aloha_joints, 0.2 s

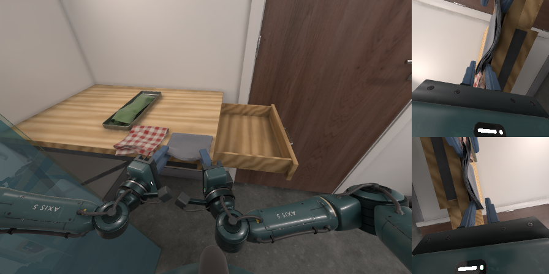R joints 59 24 -98 123 -35 -84 1, 451 22 844, 95 30 0, 0 0 100, 23. L joints 73 56 -114 134 -42 -69 21, 465 139 843, 96 -29 0, 0 0 -100, 22. Torso joints 240. Base. Head 2 38. Camera 116 3 1180, 79 3 -61, 4 -100 0
[1.275, 0.985, -1.985, 2.332, -0.730, -1.212, 0.359, 0.20, 1.026, 0.420, -1.717, 2.153, -0.619, -1.473, 0.019, 0.21, 0.240, 0.000, 0.000, 0.000, 0.036, 0.662]

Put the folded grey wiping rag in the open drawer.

[1.263, 0.981, -1.987, 2.333, -0.738, -1.229, 0.358, 0.15, 1.021, 0.420, -1.721, 2.147, -0.627, -1.470, 0.024, 0.14, 0.240, 0.000, 0.000, -0.001, 0.037, 0.662]
